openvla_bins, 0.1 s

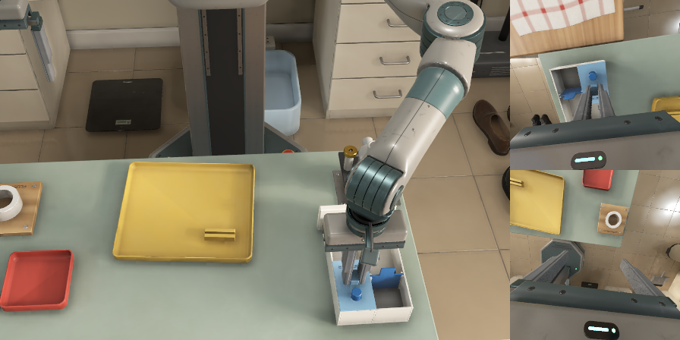R -450 -178 1203, 0 64 77, -100 4 -3, 128. L 177 189 1162, 0 64 77, -100 5 -4, 15. Camera 1082, 0 -64 -77

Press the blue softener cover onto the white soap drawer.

128 128 128 128 128 128 255 128 127 128 128 128 128 0
